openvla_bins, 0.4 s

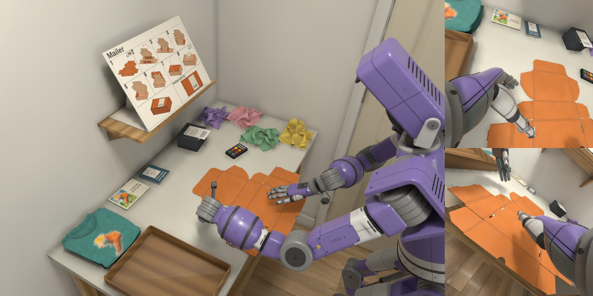R 281 238 1372, -6 76 65, -92 -29 26, 30, tips 56 104 74, 27 144 97, 4 153 102, -18 144 97. L -11 233 1287, 59 16 79, 80 -22 -55, 96, tips 15 12 123, 21 -106 124, 4 -106 125, -12 -107 122. Base. Camera 1875, 1 -77 -64

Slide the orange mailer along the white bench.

149 152 117 131 118 128 79 128 128 128 128 128 128 128 128 128 128 128 128 127 130 127 157 138 80 255 128 128 128 128 128 128 128 128 128 128 128 128 128 128 128
